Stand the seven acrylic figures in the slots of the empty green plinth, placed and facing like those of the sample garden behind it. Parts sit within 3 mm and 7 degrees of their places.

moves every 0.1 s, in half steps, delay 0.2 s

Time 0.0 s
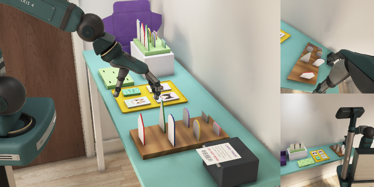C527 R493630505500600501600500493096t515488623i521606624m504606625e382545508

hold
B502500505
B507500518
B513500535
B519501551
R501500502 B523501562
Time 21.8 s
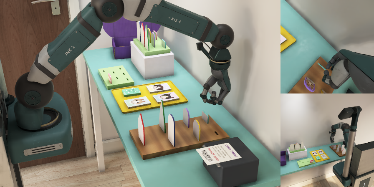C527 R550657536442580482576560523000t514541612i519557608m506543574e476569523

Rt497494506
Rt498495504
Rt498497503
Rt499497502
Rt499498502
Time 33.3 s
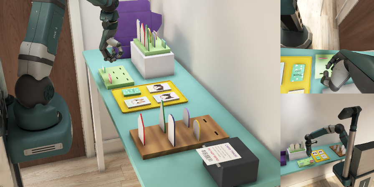C527 R476651617551580468433560543001t517535607i519557608m506544574e436554551

R572500406500576500500t500501500i500499500m500500499
R574500405498576501500i499504502m500500501
R574500405500574500500
R573498404500574500500
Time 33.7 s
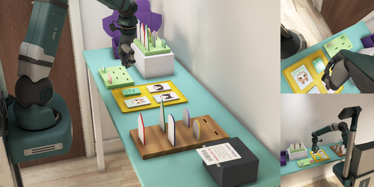C527 R490651596525580446467560573000t518539605i519553606m506544573e440552542

R572498402500574500500
R574500401500574500500
R575500400500574500500
R575500400500574500500
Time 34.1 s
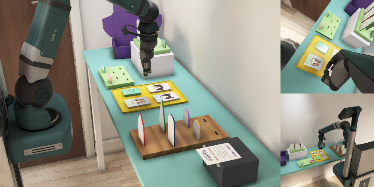C527 R504651574492580440510560579000t518537606i519557608m506544574e446552535

R574500398500576500500
R573500399500574500500
R571502400500572500500
R568504404500568500500
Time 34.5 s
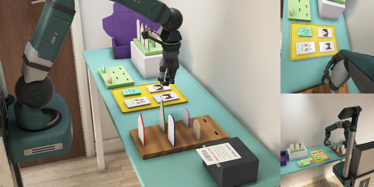C527 R519651553461580454551560561000t518537606i518557608m506544574e453553527

R556510419499558498500
R542518437499544498500
R526518462499526498500
R513512482500512500500
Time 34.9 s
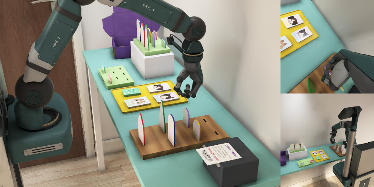C527 R531652535444580477574560531000t518537606i518557608m506544574e461557521

R504504496500504500500
hold
R500500500
hold
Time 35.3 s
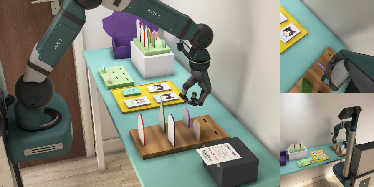C527 R533654531442580482576561524000t518537606i518557608m506544574e463558520

Rt496500506
Rt496507506
Rt496505506
Rt497500506
Rt497494507
Rt498494506
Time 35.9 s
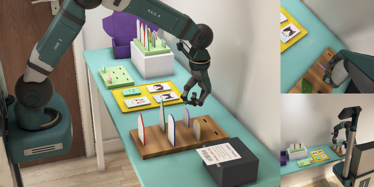C527 R533654531442580482576560524000t513542613i518557608m506544574e463558520

Rt498495504
Rt499497503
Rt499497502
Rt499498502
Rt500498501
Rt500498501
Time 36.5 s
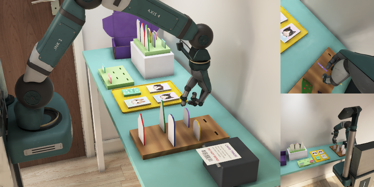C527 R533654531442580482576560524005t510531622i518557608m506544574e463558520

hold
Rt501500500
R500502500
R500506500t500501500
R501516502
R501524502
R500530500
R499532498
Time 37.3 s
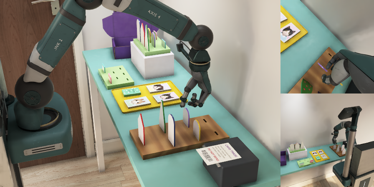C527 R533657531442580482576560524004t510531622i518557608m506544574e464558520

R497526499
R495518498
R495508498
R495502498
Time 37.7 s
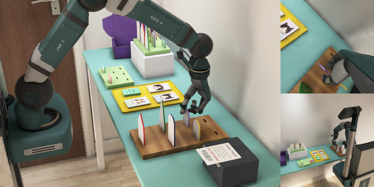C527 R533663531442580482576561524004t510531622i518557608m506544574e466560520

hold
Rt500499500
hold
hold
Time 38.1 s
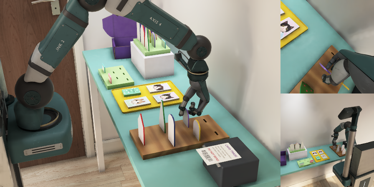C527 R532663531442580482576560524005t510531622i518557608m506544574e465559520

Rt501500500
Rt503508499
Rt503510498
Rt503510498
Rt503510498
Rt503509497
Rt503509497
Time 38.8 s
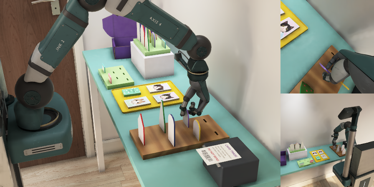C527 R532663531442580482576560524000t513540621i518557608m506544574e465559520

Rt503509497
Rt502509497
Ri500499500
Rt502507497
